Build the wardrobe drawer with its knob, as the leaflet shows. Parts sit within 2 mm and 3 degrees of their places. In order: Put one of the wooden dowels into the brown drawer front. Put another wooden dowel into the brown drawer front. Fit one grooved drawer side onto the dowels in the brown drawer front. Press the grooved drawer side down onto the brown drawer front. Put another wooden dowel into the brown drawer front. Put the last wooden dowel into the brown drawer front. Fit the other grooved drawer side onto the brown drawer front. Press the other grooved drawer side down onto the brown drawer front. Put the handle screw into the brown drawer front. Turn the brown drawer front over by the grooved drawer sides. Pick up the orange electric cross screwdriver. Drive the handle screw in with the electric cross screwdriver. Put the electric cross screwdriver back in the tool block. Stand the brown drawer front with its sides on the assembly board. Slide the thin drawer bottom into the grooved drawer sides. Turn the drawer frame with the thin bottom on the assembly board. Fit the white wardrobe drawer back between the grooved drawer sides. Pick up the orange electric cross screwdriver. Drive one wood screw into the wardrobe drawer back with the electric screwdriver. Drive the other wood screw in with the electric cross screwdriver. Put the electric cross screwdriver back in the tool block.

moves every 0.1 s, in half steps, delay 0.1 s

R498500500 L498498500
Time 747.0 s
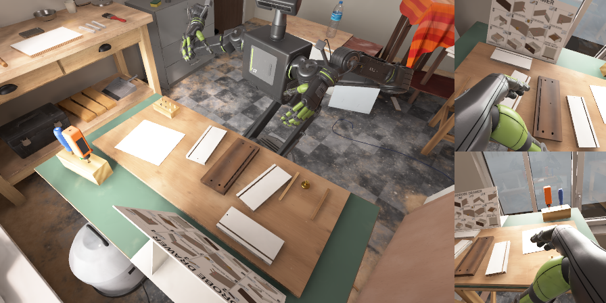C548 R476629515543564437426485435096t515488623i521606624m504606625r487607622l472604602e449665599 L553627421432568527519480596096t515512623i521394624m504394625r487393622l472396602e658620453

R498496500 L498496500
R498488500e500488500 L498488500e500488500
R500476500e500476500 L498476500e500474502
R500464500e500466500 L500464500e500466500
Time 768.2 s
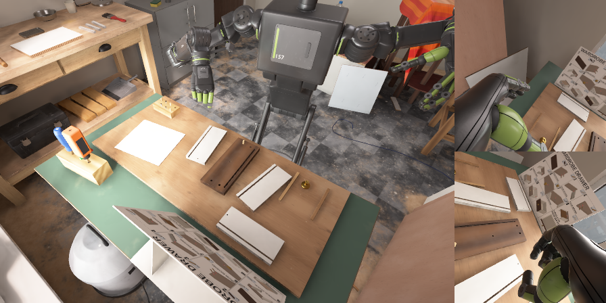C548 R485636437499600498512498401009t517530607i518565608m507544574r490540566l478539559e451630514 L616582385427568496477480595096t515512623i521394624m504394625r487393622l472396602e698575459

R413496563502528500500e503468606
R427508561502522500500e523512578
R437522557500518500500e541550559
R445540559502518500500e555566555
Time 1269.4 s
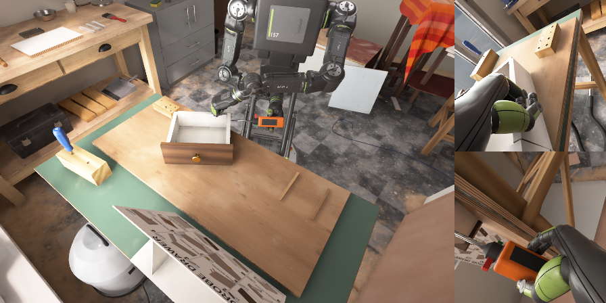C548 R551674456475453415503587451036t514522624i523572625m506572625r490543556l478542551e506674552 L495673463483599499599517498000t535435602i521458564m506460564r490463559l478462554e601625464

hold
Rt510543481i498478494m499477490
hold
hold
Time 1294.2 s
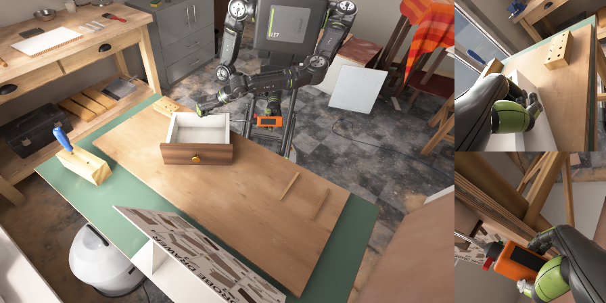C548 R550674457477453415503587451036t514522624i523572626m504572625r490543556l478542551e503673552 L479673461476597499597524497000t535435602i521458564m505460564r490463559l478463554e586621469

hold
hold
R482498498 Lm500501498
hold
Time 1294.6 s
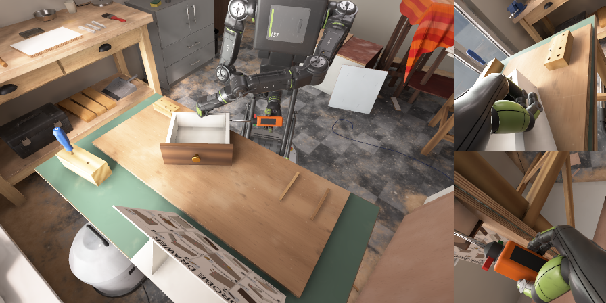C548 R550674458477453415503587451036t513522624i523572626m504572625r490543556l478542551e502673552 L479673461476597499597524497000t535435602i521458564m505460565r490463559l478463554e587621469

Lm500501497
hold
hold
hold
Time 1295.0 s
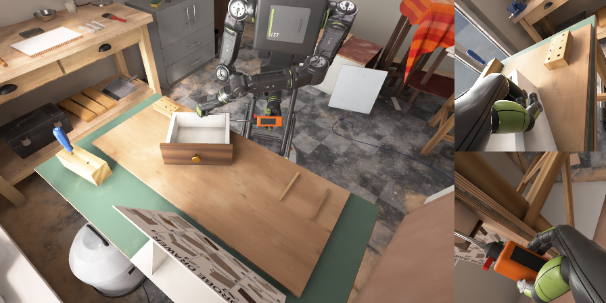C548 R550674458477453415503587451036t513522624i523572626m504572625r490543556l478542551e502673552 L479673461476597499597524497000t535435602i521458564m505459565r490463559l478463554e587621469

L510542498m500501496
hold
R482498496
Lm500502496
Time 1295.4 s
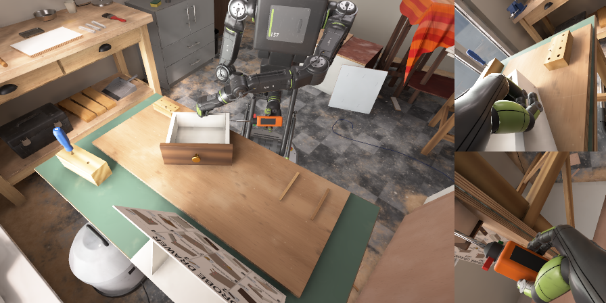C548 R550674458477453415503587451036t513522624i523572626m504572625r490543556l478542551e502673552 L479673461476597499597524497000t535435602i521458564m505459565r490463559l478463554e587621469

hold
hold
hold
R482498496 L512542498
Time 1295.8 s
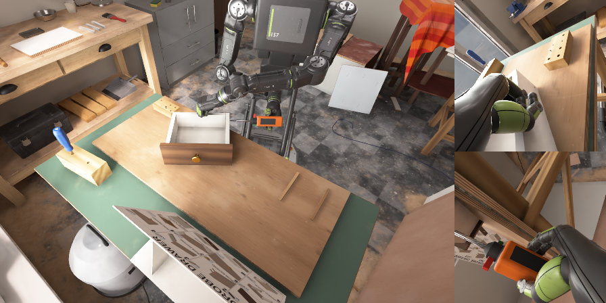C548 R549674458477453415503587451036t513522624i523572626m504572625r490543556l478542551e502673552 L479673461476597499597524497000t535435602i521458564m505460565r490463559l478463554e587621469

hold
hold
hold
Lm500502496
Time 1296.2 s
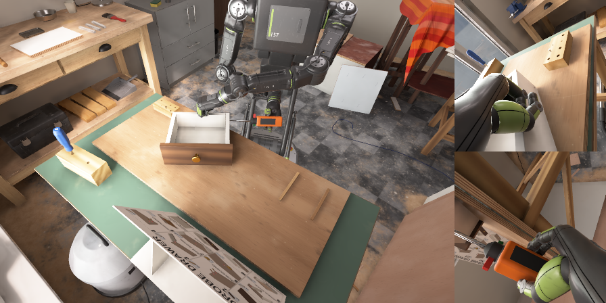C548 R549674458477453415503587451036t513522624i523572626m504572625r490543556l478542551e502673552 L479673461476597499597524497000t535435602i521458564m505460564r490463559l478463554e587621469

R484498496 L510542496
R486500496 L508542496
R490500498 L506542498m500501495
R490498498
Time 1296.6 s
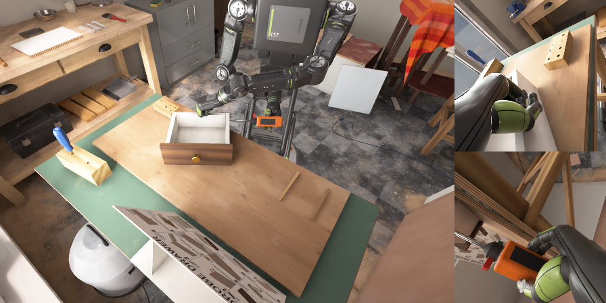C548 R549674457477453415503587451036t514522624i523572626m504572625r490543556l478542551e502673552 L478673461476597499597524497000t535435602i521458564m505460564r490463559l478463554e586621469

R490498498 L508542498
Lm500501498
hold
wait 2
R488498496
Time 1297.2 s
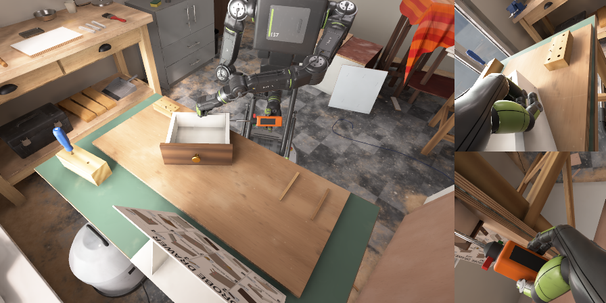C548 R550674458477452415502587451036t514522624i523572626m504572625r490543556l478542551e503673552 L478673461476597499597524497000t535435602i521458564m505461562r490463559l478463554e586621469

R486498496 L512542498m500500499
R484498496498500502500 L514542498
R482498496 L514542498m500500499
R482498498 L514542498
R480498498
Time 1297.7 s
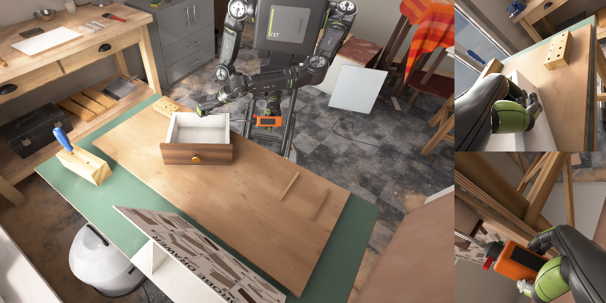C548 R549674458478452415502587450036t514522624i523572626m504572625r490543556l478542551e502673552 L479673461476597499597524497000t535435602i521458564m505459564r490463559l478463554e587621469

R480498496500500502500 L512542496
R480498496 L512542496
hold
hold
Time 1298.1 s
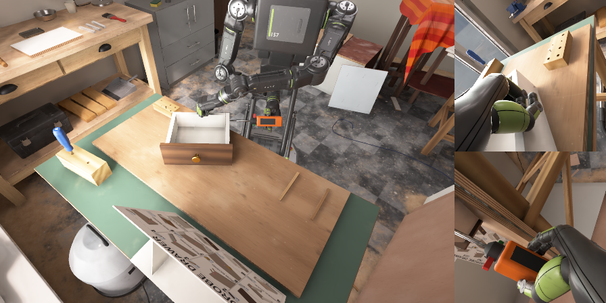C548 R549674458479453414503587451036t513522624i523572625m504572625r490543556l478542551e501673553 L479673461476597499597524497000t535435602i521458564m505459565r490463559l478463554e587621469

hold
hold
L512542496m500502496
hold
